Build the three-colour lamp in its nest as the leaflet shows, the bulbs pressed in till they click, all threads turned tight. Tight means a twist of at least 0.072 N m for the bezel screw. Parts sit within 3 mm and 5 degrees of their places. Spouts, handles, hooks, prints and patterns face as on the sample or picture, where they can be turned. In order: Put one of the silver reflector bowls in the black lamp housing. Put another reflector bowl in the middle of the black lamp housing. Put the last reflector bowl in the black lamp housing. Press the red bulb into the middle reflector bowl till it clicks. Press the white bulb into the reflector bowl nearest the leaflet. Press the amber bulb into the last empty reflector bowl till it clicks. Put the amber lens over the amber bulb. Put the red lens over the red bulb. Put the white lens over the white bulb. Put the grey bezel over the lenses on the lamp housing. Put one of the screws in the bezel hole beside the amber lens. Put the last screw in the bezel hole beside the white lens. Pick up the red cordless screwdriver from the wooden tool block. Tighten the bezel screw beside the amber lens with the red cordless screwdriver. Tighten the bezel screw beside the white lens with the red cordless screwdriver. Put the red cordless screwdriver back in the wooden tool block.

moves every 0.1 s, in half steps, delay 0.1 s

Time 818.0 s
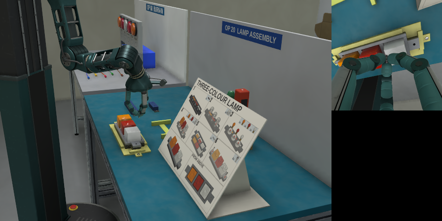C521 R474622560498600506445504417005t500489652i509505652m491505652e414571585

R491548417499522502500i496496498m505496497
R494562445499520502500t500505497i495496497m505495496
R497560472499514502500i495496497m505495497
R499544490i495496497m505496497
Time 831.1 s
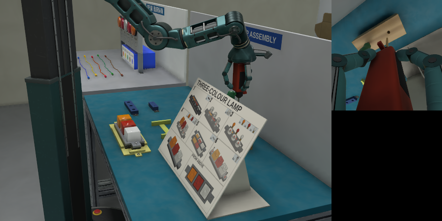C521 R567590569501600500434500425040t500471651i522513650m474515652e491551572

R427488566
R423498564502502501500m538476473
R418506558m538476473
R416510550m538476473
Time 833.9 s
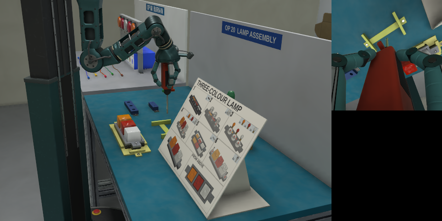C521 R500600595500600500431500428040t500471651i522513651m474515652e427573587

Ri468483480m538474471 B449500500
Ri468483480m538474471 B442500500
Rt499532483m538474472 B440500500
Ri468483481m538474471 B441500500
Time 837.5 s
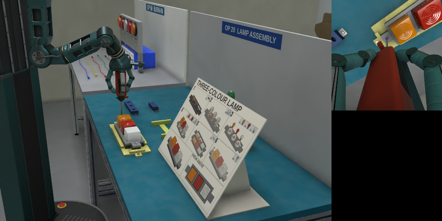C521 R453612609500600499431499428040t500471651i523513651m474515651e378572600

R498516499t499531483i471484483m536473472
Rt499531483i471484483m536473472
Rt499532483i471485484m536473473
Rt499532483i471485484m536473473
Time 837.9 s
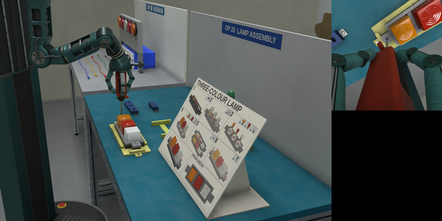C521 R453612609500600499431499428040t500471651i522513651m474515650e378572600

Rt499532483i471485484m536473473
Rt499532483i471485484m536473473
R497514501t499532483i472485484m536473473
Rt499532483i472485484m536473473
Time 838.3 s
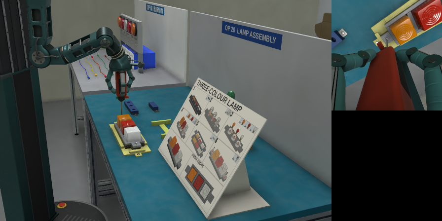C521 R453612609500600499431499428040t500471651i522513651m474515650e378572600

Rt499532483i472485484m536473473
Rt499532483i472485484m536473473
Rt499532483i472485485m536473473
Rt499532483i472485485m536473473
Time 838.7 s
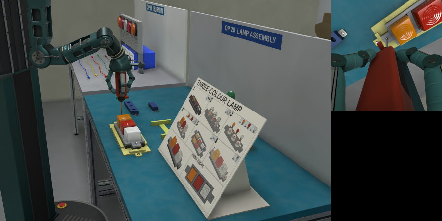C521 R453612609500600499431499428040t500471651i522513651m474515651e378572599

Rt499532483i472485485m536473473
Rt499532483i472485485m536473473
Rt499532483i472485485m536473473
Rt499532483i472485485m536473473
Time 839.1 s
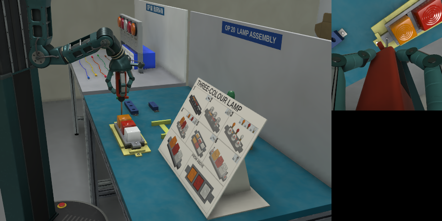C521 R453613609500600499431499428040t500471651i523513651m474515651e378572600

Rt499532483i472485485m536473473
Rt499532483i472485485m536473473
Rt499532483i472485485m536473473
Rt499532483i472485485m536472473
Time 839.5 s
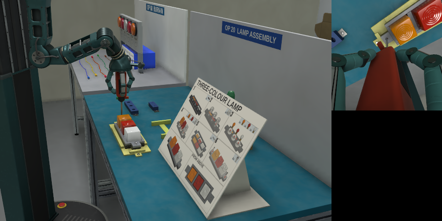C521 R453613609500600499431499428040t500471651i523513651m474515651e378572600

Rt499533483i472485485m536472473
Rt499533483i472485485m535472473
Rt499533482i472485485m535472473
Rt499533482i472485485m535472473
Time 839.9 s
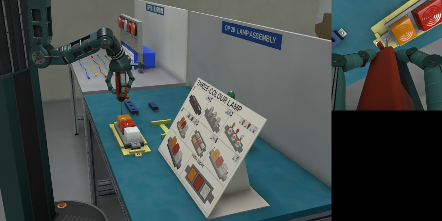C521 R453613609500600499431499427040t500471651i523513651m474515651e378572600

Rt499533482i472485485m535472473
Rt499533482i472485485m536472473
Rt499533482i473485485m536472473
Rt499533482i473485485m536472472
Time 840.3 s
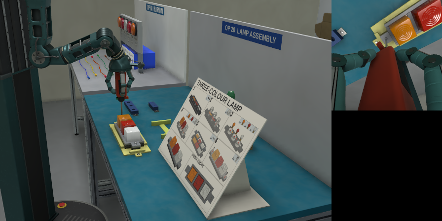C521 R453613609500600499432499427040t500471651i523513651m474515651e378572600

Rt499533482i473486485m536472472
Rt499533482i473486485m536472472
R497510501499502502500t499532483i473486486m535472473
R497504501499494502500t499532483i473486486m535472473
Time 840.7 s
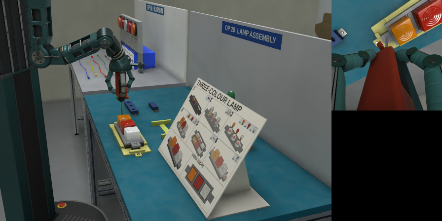C521 R453613609500600499432499427040t500471651i523513651m474515651e378572599

R497496501499486502500t499532483i473486486m535472473
R498492499502486501500t499531483i473486485m535472472
R500488500502490501500t499532483i473486485m536472472
R500486500500494500500t499532483i473486485m536472472
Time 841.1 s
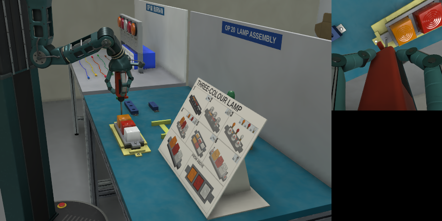C521 R453612609499600499439499421040t500471651i523513651m474515651e380573600

R497486501500494500500t499532483i473486485m535472472
R499484502t499532483i473486485m535472472
R500478500t499532483i473486485m535472472
R500462500t499532483i473486485m535472472
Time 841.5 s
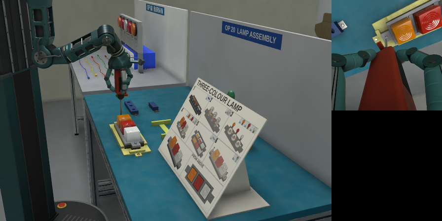C521 R453609609499600499441499419040t500471651i523513651m474515651e381573599

R502442497t499532483i473486485m535472472
R509438475500502500500t499532483i473486485m535472472
R518448447500504500500t499532483i473486485m535472472
R528466422500506500500t499532483i473486485m535472472
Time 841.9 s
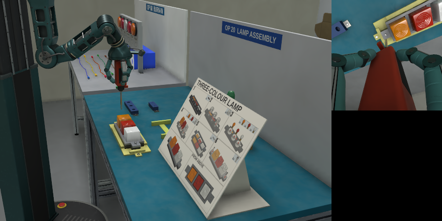C521 R454597606500600499440499420040t500471651i523513651m474515651e389573599

R535482405499506502500t499532483i473486485m535472472
R535494398499506502500t499532483i473486485m535472472
R535500398500506500500t499532483i473486485m535471472
R535506401498506499500t499532483i473486485m535471472
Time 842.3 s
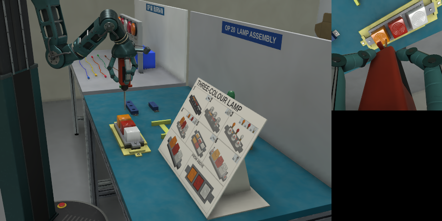C521 R461594585499600499437499423040t500471651i523513651m474515651e400571592

R535508401498506499500t499532483i473486485m535471472
R535512401498508499500t499532484i473486486m535471473
R534516402497508501500t499532484i474486486m535471473
R530520412499506502500t499532483i474486486m535471472
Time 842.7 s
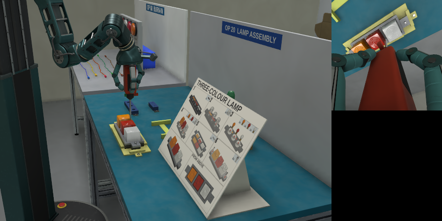C521 R469597563499600499433499426040t500471651i523513651m474515651e409567582

R525524427500504500500t499533483i473486486m535471472
R513526458498502499500t499533483i474486486m535471472
R505524489t499532483i474486486m535471472
R501514503t499532483i474486485m535471472
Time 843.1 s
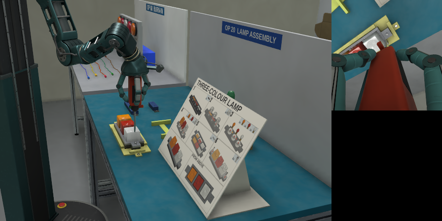C521 R474603550498600499431499428041t500471651i523513651m474515651e413565577

Rt499532483i474486486m535471473
Rt499532483i474486486m535471472
Rt499533483i474486486m535471472
Rt499533483i474486486m535471472
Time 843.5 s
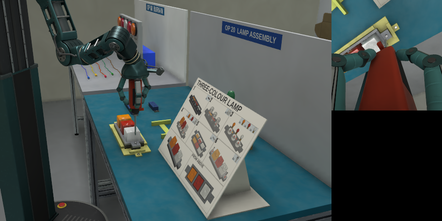C521 R474604551499600499431498428041t500471651i523513651m474515651e412565578

Rt499532483i474486486m535471473
R497506501498500499500t499532483i474486486m535471473
R494524501496500495500t499532483i474486486m535471472
R493532500496502495500t499532483i474486486m535471472
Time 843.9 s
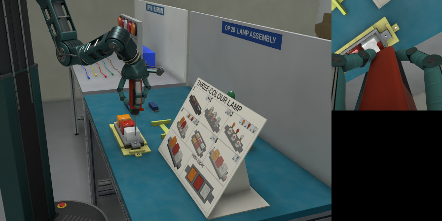C521 R473606550500600498431498428041t500471651i523513651m474515651e411566579

R496526499t499532483i474486486m535471472
R497520501t499532483i474486486m535471472
R500518500t499532483i474487486m535471472
R500516500t499532483i474487486m535471472
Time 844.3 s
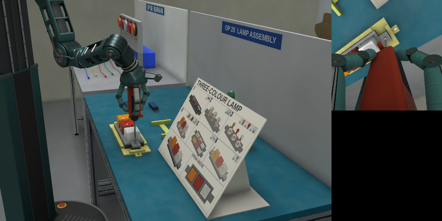C521 R473612550501600497430499428040t500471651i523513651m474515651e409567580

R499518502t499532483i474487486m534471473
R500520500t499531483i474487486m534471473
Rt499531483i474487486m534471473
Rt500531484i466480475m537478476
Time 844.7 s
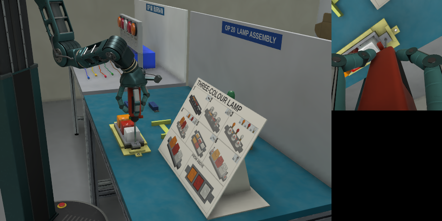C521 R473612551502600497430499428040t500471651i523513651m474515650e409567580

hold
hold
hold
hold
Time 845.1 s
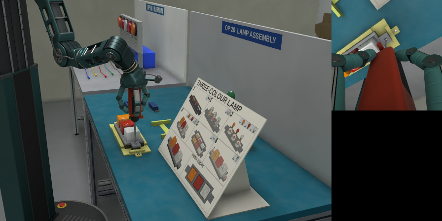C521 R473612550502600497430499428040t500471651i522513650m474515650e409567580

hold
hold
hold
hold
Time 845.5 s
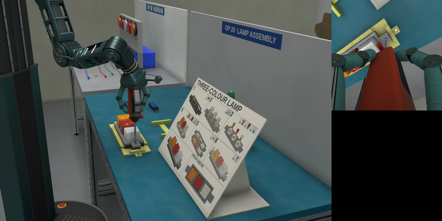C521 R473612551502600497430499428040t500471651i522513650m474515650e409567580

hold
hold
hold
hold
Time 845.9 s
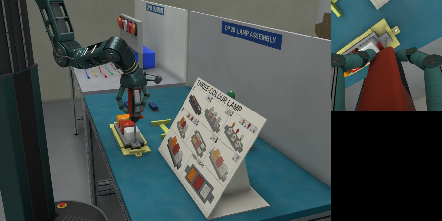C521 R473612550502600497430499428040t500471651i522513650m474515650e409567580

hold
hold
hold
hold
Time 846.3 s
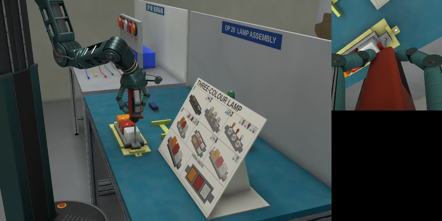C521 R473613550502600497430499428040t500471651i522513650m474515650e409567580

hold
hold
hold
hold
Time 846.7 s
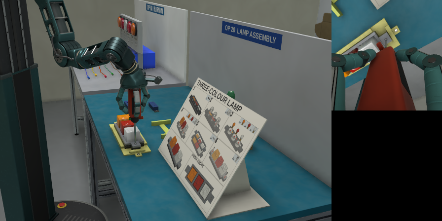C521 R473613551502600497431499428040t500471651i522513650m474515650e409567580

hold
hold
hold
hold
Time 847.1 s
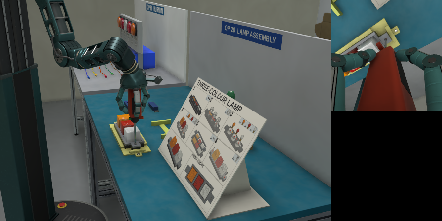C521 R473613550502600497432499427040t500471651i522513650m474515650e409567580

hold
R499502502500494500500
R499496502500486500500
R500492500498486499500
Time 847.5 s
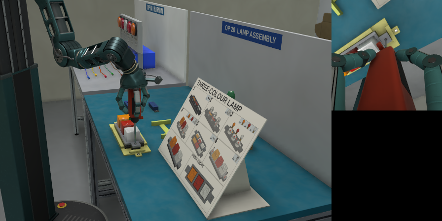C521 R473613551501600497435499424040t500471651i522513650m474515651e410567579

R500488500498490499500
R500486500500494500500
R497486501500494500500
R500484500
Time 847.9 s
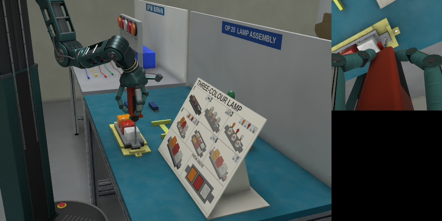C521 R473611551502600497440499420040t500471651i522513650m474515651e411566579

R500476500
R500458500
R503438499
R512426501500502500500
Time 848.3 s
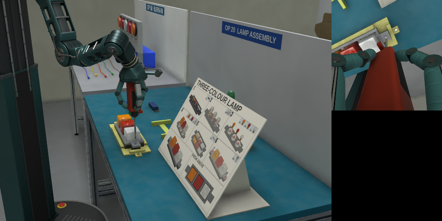C521 R473602550502600497441499419040t500471651i522513650m474515651e412565577

R525424502
R548430503500504500500
R569436505
R581446508500504500500
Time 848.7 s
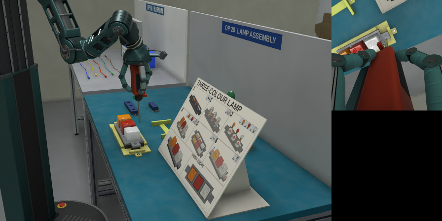C521 R480588551502600497439499420040t500471651i522513650m474515651e423559573

R585454516500504500500
R583462527500504500500
R582466536500504500500
R578470550
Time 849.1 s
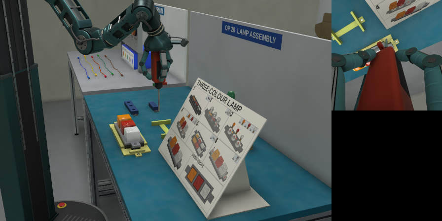C521 R499579555501600497437498422040t500471651i522513650m474515651e437550572

R571474559499504497500
R563478571499504497500t500531485i467481477m538478475
R555480576501504498500
R548484573
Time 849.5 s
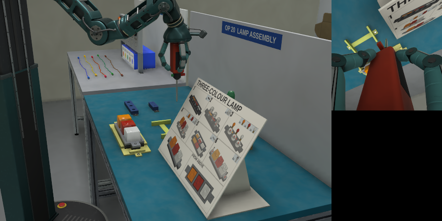C521 R514574569501600497435498424040t500471651i522513650m474515651e446543579

R537488561500502500500
R520494535498502499500
R506496513
hold
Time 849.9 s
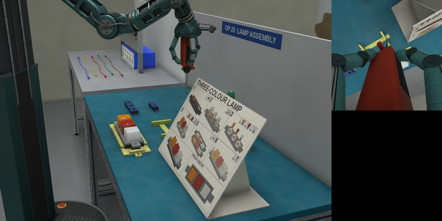C521 R521573580501600496434498425040t500471651i522513650m474515651e450541583

hold
hold
R498498499
B503500500
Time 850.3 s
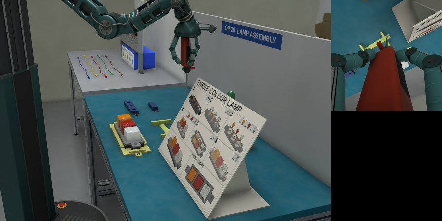C521 R521573580502600497434499425040t500471651i522513650m474515651e449541583

B513500500
B527500500
B540500500
B551500500
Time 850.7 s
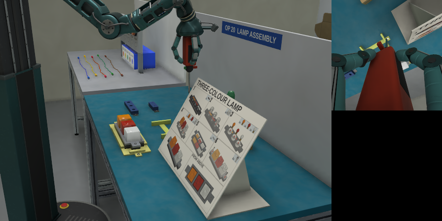C521 R526572578502600496434499425040t500471651i522513650m474515651e459541580

B558500500
B560500500
B559500500
B555500500
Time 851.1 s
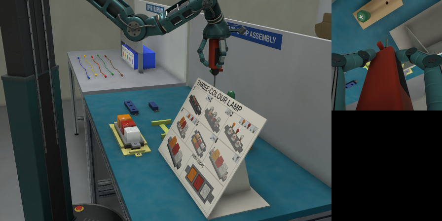C521 R553573570501600497434498425040t500471651i522513650m474515651e484541573

B547500500
B536500500
B523500500
B510500500
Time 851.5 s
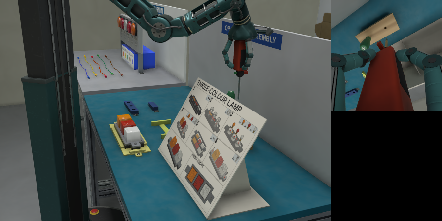C521 R571573565501600497434498425040t500471651i522513650m474515651e500541569

hold
hold
hold
hold
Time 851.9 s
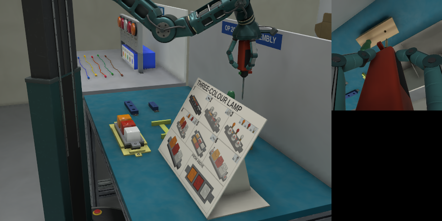C521 R571572565502600497434499425040t500471651i522513650m474515651e500541569

hold
hold
Rm538477474
hold
